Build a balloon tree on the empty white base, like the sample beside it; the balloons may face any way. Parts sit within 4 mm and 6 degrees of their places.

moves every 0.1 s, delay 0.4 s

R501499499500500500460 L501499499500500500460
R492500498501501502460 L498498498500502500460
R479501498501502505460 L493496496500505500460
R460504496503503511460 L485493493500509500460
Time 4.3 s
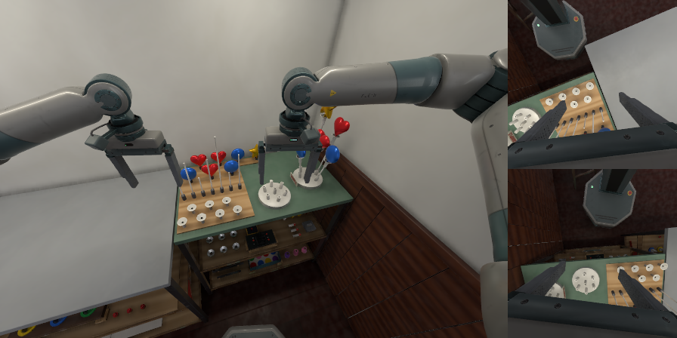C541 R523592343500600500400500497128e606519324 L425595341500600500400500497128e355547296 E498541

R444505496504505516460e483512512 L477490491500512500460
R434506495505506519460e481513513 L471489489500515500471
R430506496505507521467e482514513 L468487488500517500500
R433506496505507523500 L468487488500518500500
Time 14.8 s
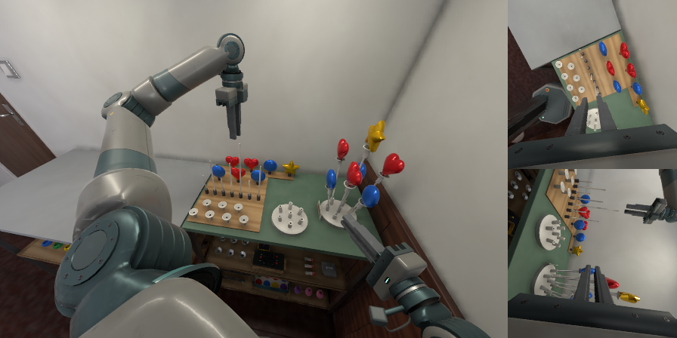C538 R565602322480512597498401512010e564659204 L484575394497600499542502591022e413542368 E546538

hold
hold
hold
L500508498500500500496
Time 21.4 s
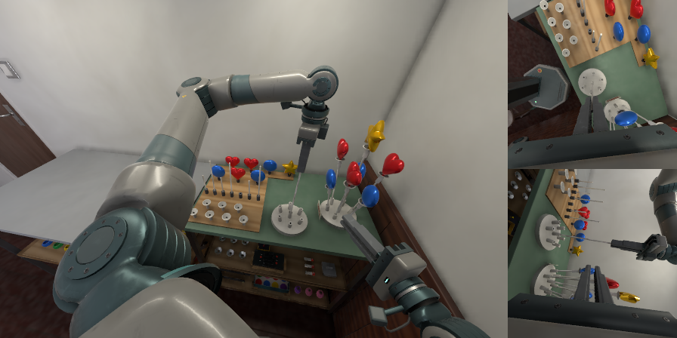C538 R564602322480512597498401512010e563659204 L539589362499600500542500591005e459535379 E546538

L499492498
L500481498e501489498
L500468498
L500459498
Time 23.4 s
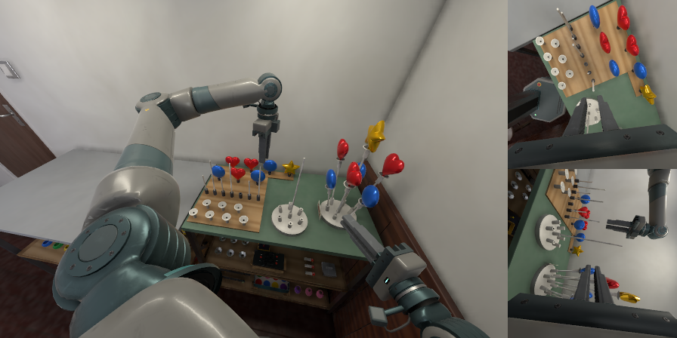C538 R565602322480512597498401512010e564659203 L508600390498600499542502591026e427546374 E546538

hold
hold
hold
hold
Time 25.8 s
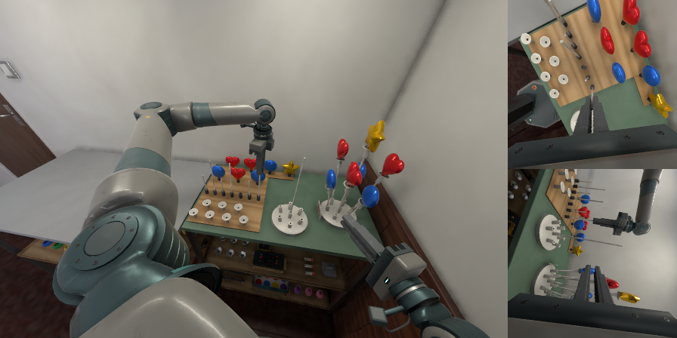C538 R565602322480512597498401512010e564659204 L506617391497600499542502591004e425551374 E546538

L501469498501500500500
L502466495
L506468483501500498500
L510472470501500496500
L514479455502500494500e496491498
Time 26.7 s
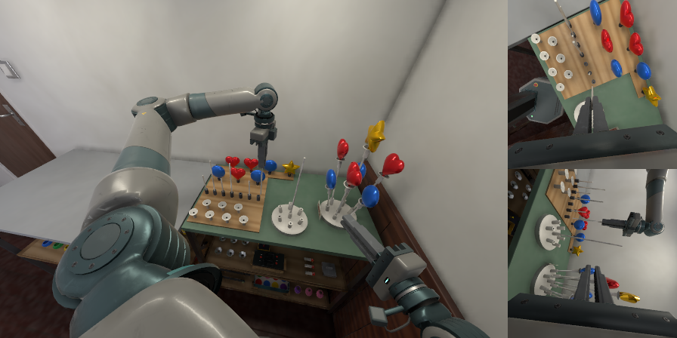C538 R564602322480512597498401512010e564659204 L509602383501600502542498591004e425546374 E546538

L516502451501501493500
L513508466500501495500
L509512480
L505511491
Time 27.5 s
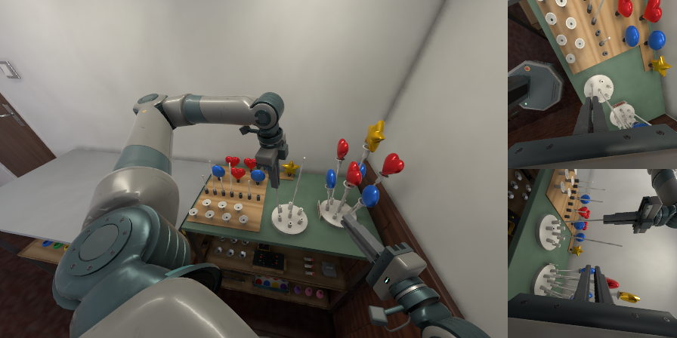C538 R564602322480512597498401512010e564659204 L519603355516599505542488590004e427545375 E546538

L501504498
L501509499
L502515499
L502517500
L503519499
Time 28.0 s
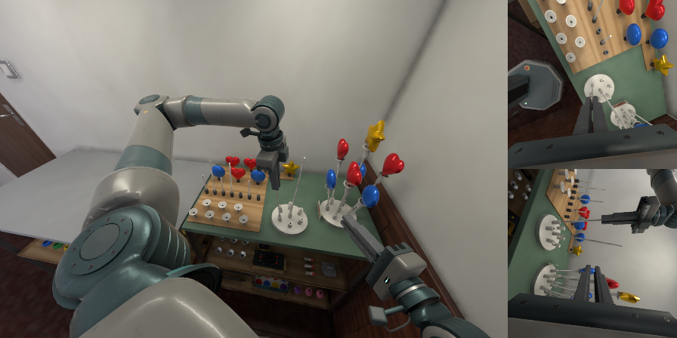C538 R564602322480512597498401512010e564659204 L519603355516599505542488590004e427546375 E546538

L503518499
L502513499e501503501
Le502499500
hold
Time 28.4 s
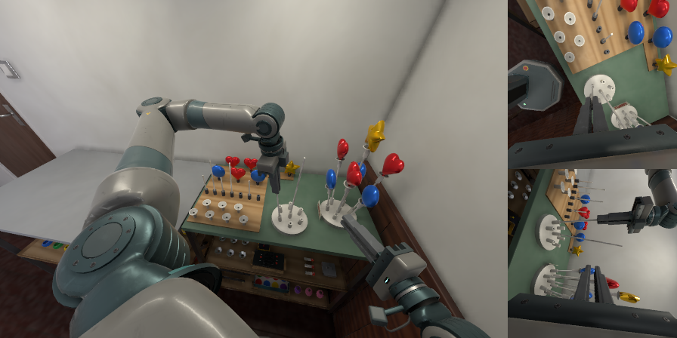C538 R564602322480512597498401512010e564659204 L520609355516599505542488590004e428548375 E546538

hold
hold
L500500499500500500521
hold
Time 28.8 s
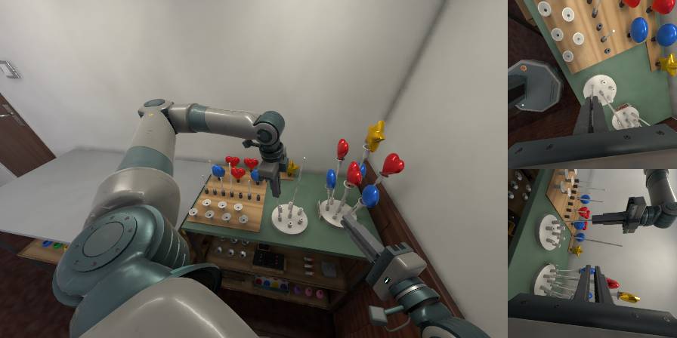C538 R564602322480512597498401512010e564659204 L520613355516598506542488590004e428548375 E546538

hold
L500498498
L500496498
L498487498
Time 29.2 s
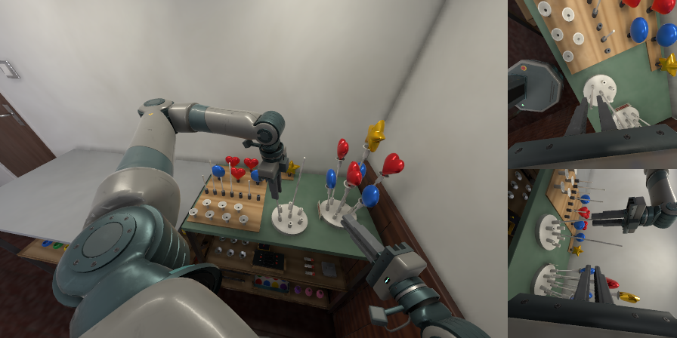C538 R564602322480512597498401512010e564659204 L520613355516598506542488590025e428549375 E546538

L496476497
L494466498
L491463499
L483468509499500500500
L474476519498500500500
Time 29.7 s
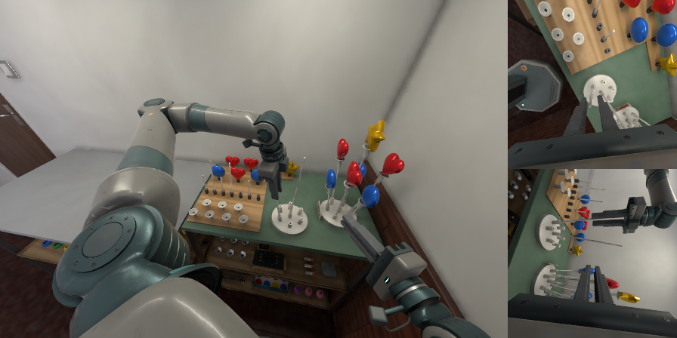C538 R564602322480512597498401512010e564659204 L520611355516599506542488590025e427547375 E546538

L463485532497500500500
L456491539496500500500
L452496543496500500500
L450499543496500501500
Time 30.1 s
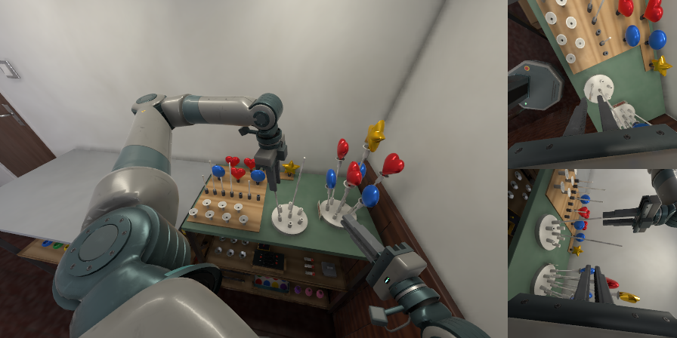C538 R564602322480512597498401512010e563659204 L516600357517598505542488590025e422545373 E546538

L450501543496500501500
L449501543496500501500
L449502543496500500500
L450503543496500500500
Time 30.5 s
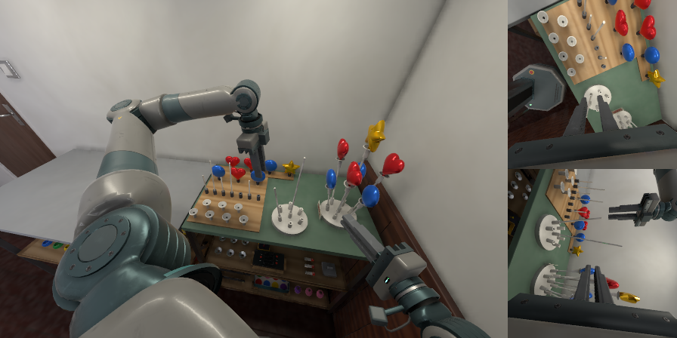C538 R565602322480512597498401512010e564659204 L502597370517599500542493591025e406549365 E546538

L454505540497500501500
L461508535498500501500
L474512524499500501500
L486515513
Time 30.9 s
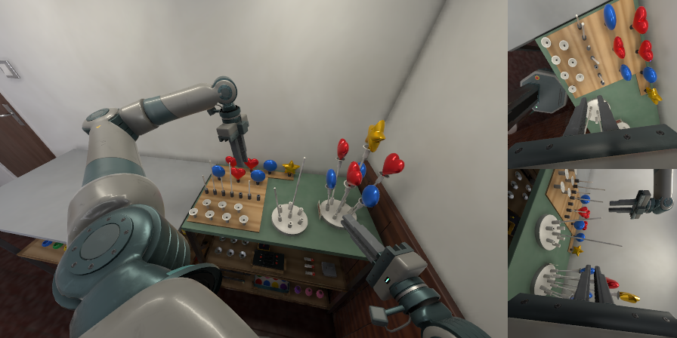C538 R565602322480512597498401512010e564659204 L484598386517598494542498591025e396552358 E546538

L496512504
hold
hold
L500499499
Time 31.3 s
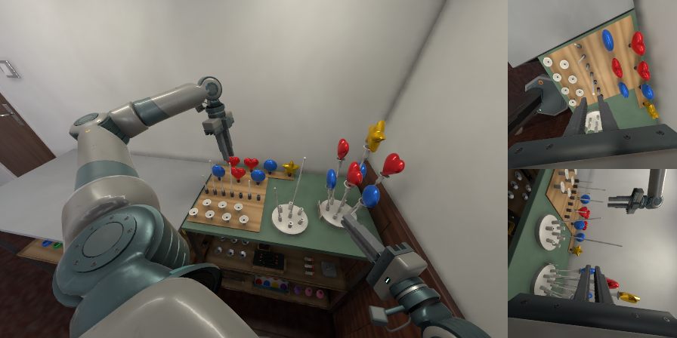C538 R565602322480512597498401512010e564659204 L472601397517598491542501591025e393553356 E546538

L500499499500500500500
hold
L500500498500500500493
L502506497
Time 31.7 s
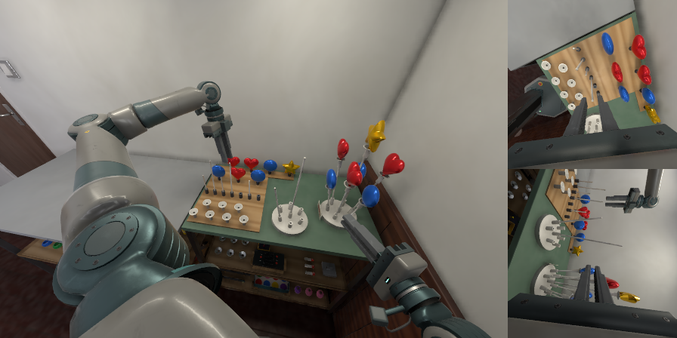C538 R565602322480512597498401512010e564659204 L472604398516598491542501591025e393553356 E546538

L503514496
L505524496
L505528496
L505527496
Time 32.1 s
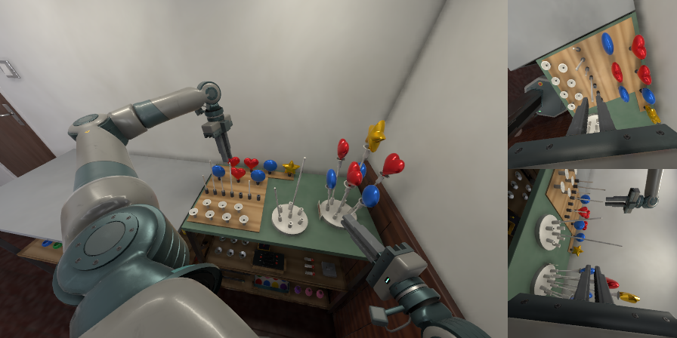C538 R565602322480512597498401512010e564659204 L472604398516598491542501591018e393553356 E546538

L503521496
L502512497
hold
hold
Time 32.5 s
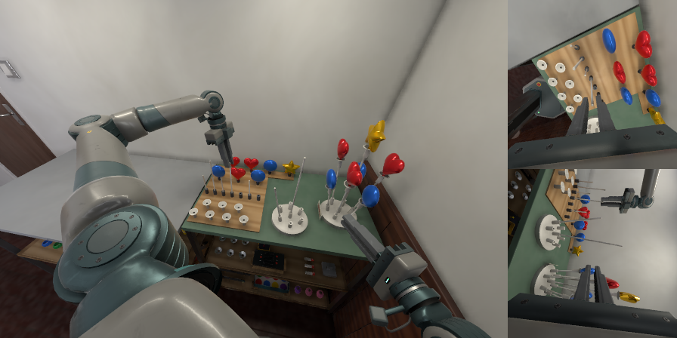C538 R565602322480512597498401512010e564659204 L474613397516598491542502591018e392554356 E546538

hold
L500499499500500500481
hold
hold
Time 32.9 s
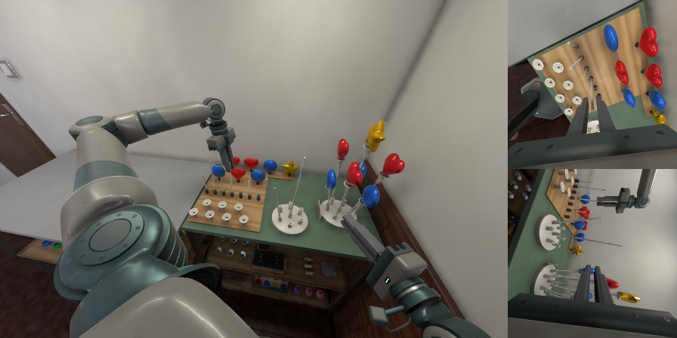C538 R565602322480512597498401512010e564659204 L474617397516598491542501591018e392554355 E546538

hold
L500497498
L500487498
L501476498
L503463498501500500500
L506456495
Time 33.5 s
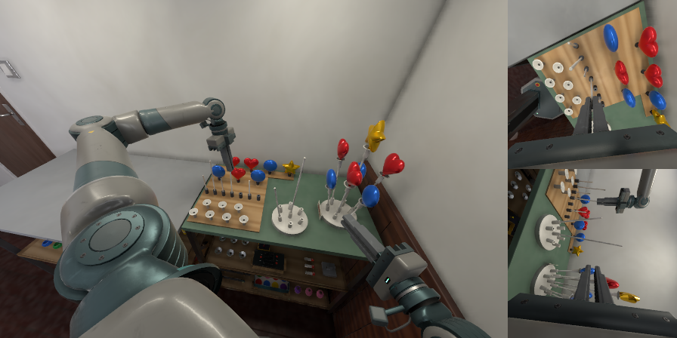C538 R565602322480512597498401512010e564659204 L474617397516598491542501591004e392554356 E546538

L516452487501500501500
L525452478501500501500
Re500500500 L534456470501500502500e523487517
L539460466501500502500
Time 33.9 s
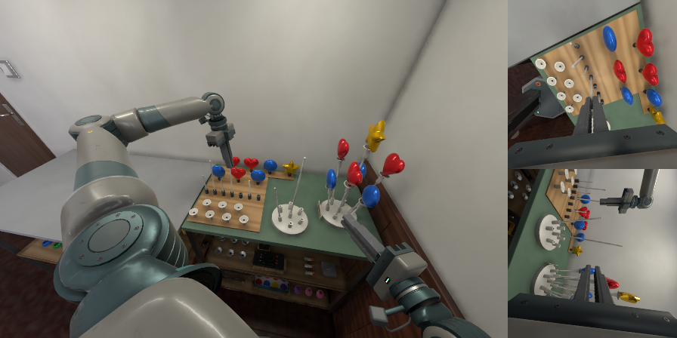C538 R565602322480512597498401512010e564659204 L474609396516598491542501591004e393553356 E546538

L543464463501500502500
L546466460502501502500
L547472461
L549477461501500501500
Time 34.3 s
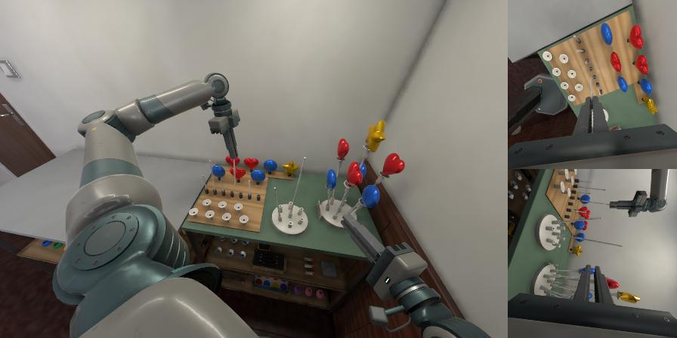C538 R565602322480512597498401512010e564659204 L483594390515599493542500591004e400550361 E546538

L551482462501500501500e547479520
L553486463502500502500e552476519
L554491464502500502500
L556495465502500502500
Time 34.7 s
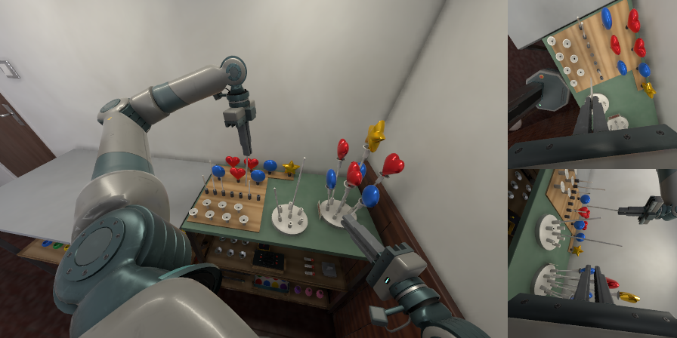C538 R565602322480512597498401512010e564659204 L498583377512599495543499590004e413544368 E546538

L557500467502500501500
L557505469502500501500
L557511471502500501500
L557517473e563494505
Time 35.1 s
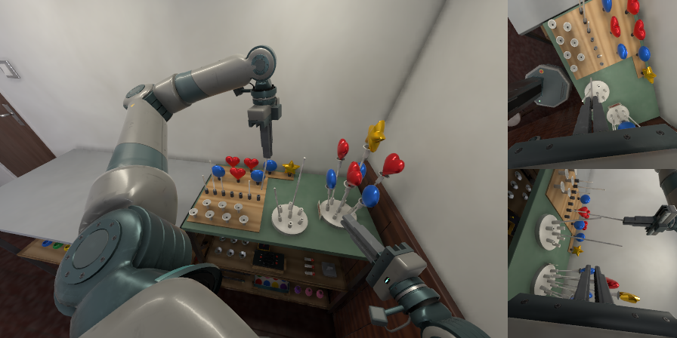C538 R565602322480512597498401512010e564659204 L516579365510599498542498591004e432536375 E546538

L555524476502500501500e561498503
L552531479e557504501
L543538484502500501500
L532544489
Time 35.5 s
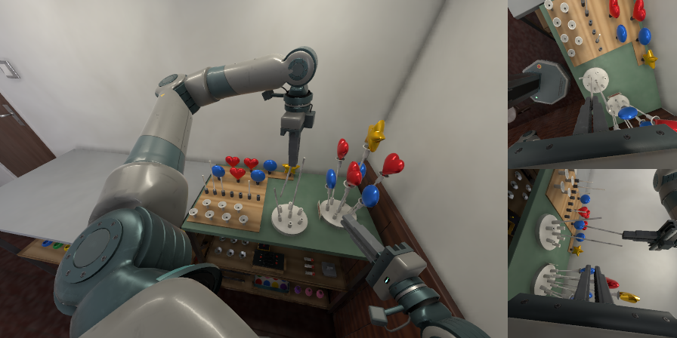C538 R564602322480512597498401512010e564659204 L535581355508600500542497591004e454532378 E546538

L518541494
L507533498
L501519499
hold
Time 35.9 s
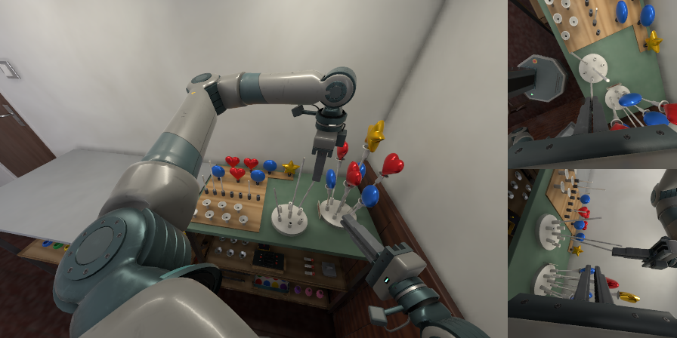C538 R564602322480512597498401512010e563659204 L552592349505600502542496591004e471535378 E546538

L500501499
hold
hold
hold
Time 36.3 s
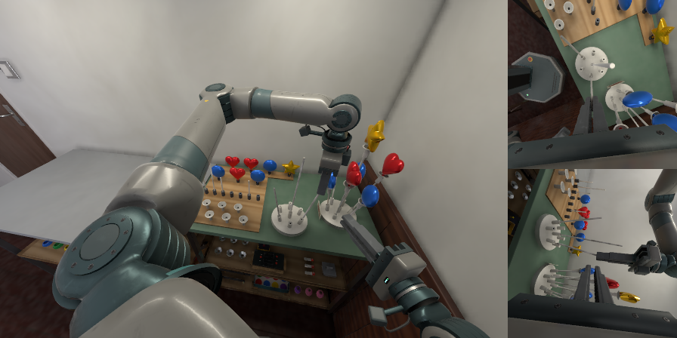C538 R564602322480512597498401512010e563659204 L555603348506600502542496591004e473540379 E546538

L499504499
L498509500
L497514500
L496517501
L496519501
L497519501
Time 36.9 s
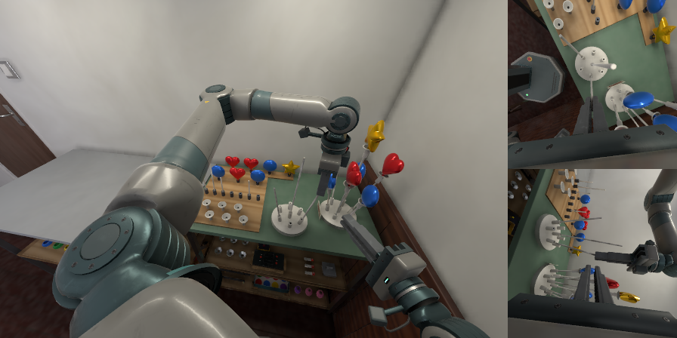C538 R564602322480512597498401512010e563659204 L555604348506600502542496591004e473541379 E546538

L498513500
hold
hold
hold
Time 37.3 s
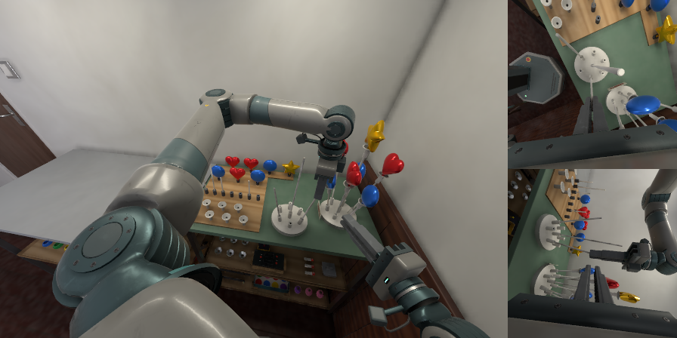C538 R564602322480512597498401512010e563659204 L554610349506600502542496590004e471544379 E546538

L500500499501500501521
hold
hold
hold
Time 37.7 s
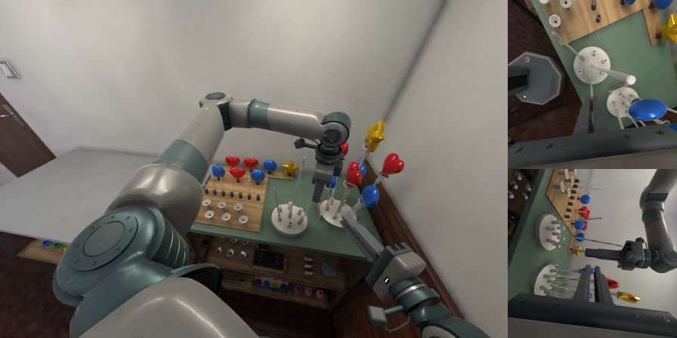C538 R564602322480512597498401512010e563659204 L554613349506600502542496591004e471545380 E546538

L499492498e498494500
L499481498e499488499
L498470498500501499500e498483498
L497464497
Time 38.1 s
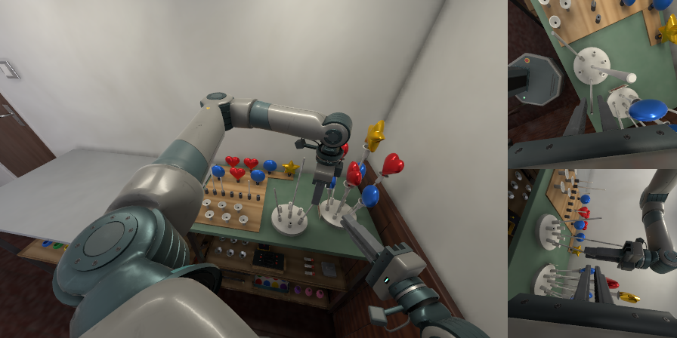C538 R564602322480512597498401512010e563659204 L554613349505600503542495590025e472545379 E546538

L490465496499502499500
L477470495498503498500
L462478498496505496500
L449485503494506495500
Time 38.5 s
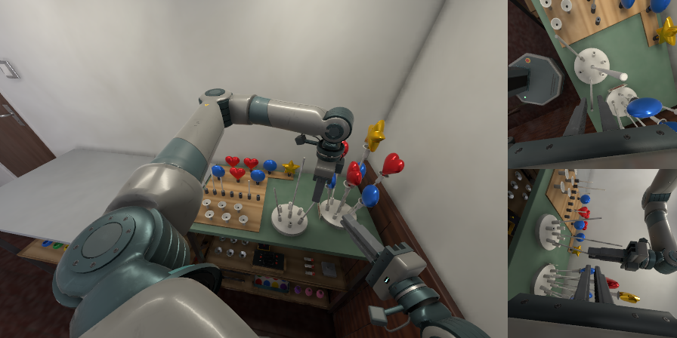C538 R564602322480512597498401512010e563659204 L553607349506600503543495590025e471540379 E546538

L442492510493508494500
L441498518492509493500
L445503525492510492500
L449508532491511491500e421520480
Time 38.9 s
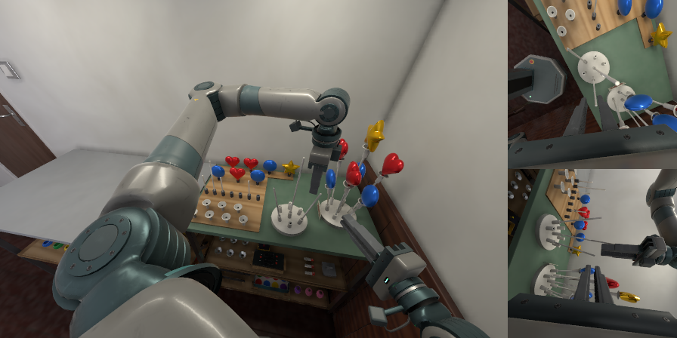C538 R564602322479512597498401512010e563659204 L545597349509600500546496589025e457539379 E546538

L454511537491511491500
L457514541491512491500
L460517543491512491500
L463520544491512491500
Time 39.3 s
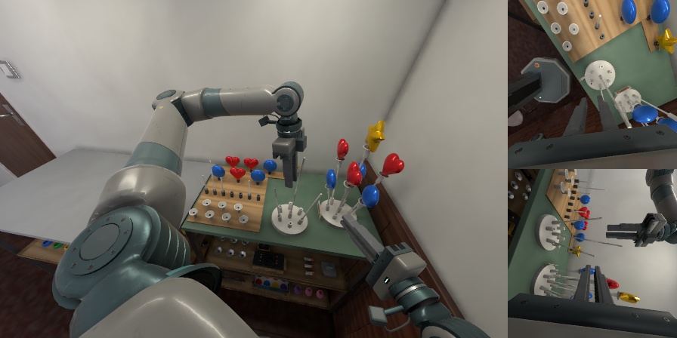C538 R564602322479512597498401512010e564659204 L526597355517598489555500583025e429546375 E546538

L465523544492511491500
L467525544492511491500
L468528543493511491500
L469531543493510492500
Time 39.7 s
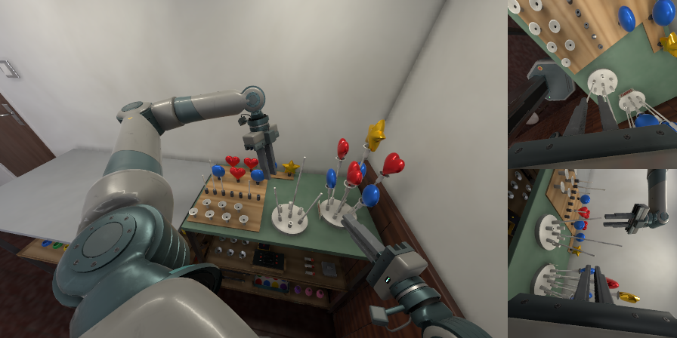C538 R565602322480512597498401512010e564659204 L512601370525593475566502575025e411551368 E546538

L471535539494509493500
L474537533495508494500e510506506
L480535522496506495500e511506506
L489529509498504497500
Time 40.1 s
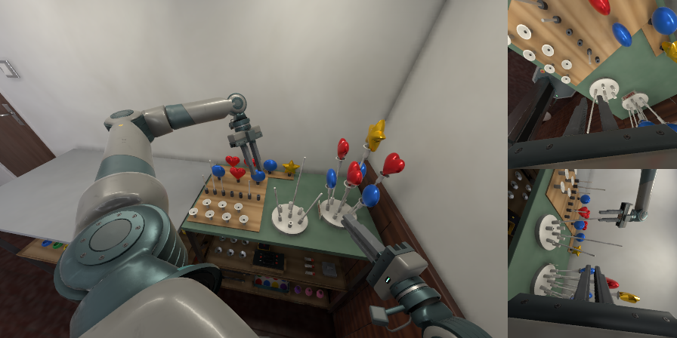C538 R565602322480512597498401512010e564659204 L500611385531587461576502565025e407555366 E546538

L497520500
L501511497
L501503497
hold
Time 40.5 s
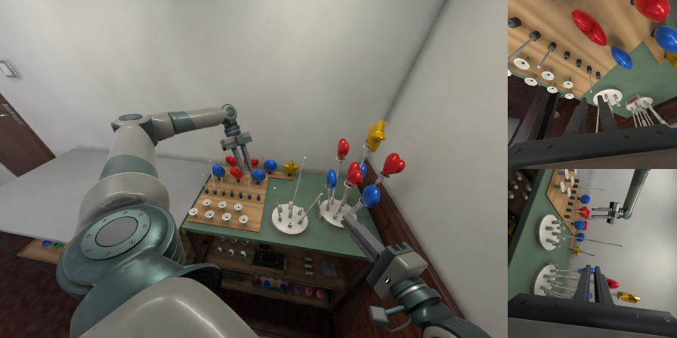C538 R565602322480512597498401512010e564659204 L492623396534581452581500558025e410558367 E546538

hold
hold
L504507494500500500493
L508516490
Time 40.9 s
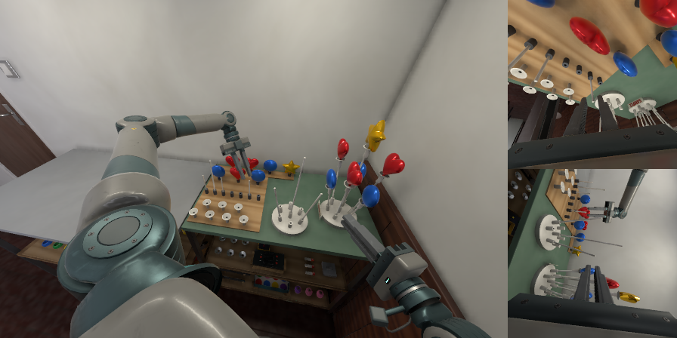C538 R565602322480512597498401512010e564659204 L492628396534581452582500557025e411558368 E546538

L511522486
L510520486
L506513490
L503506494
